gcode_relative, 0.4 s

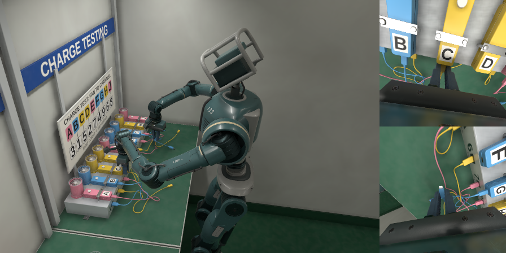R 422 -234 119, -1 -7 -100, 98 -21 0, 11. L 511 53 95, 1 0 -100, 2 -100 0, 11. Base. Camera 111 1105 1068, 8 -84 -53, -99 -13 6

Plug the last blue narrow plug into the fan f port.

T1 G91 G1 X35.1 Y14.7 Z0.8 A1.6 B-1.0 C-42.6 S0.0
T2 G91 G1 X0.0 Y0.0 Z0.0 A0.0 B0.0 C0.0 S0.4
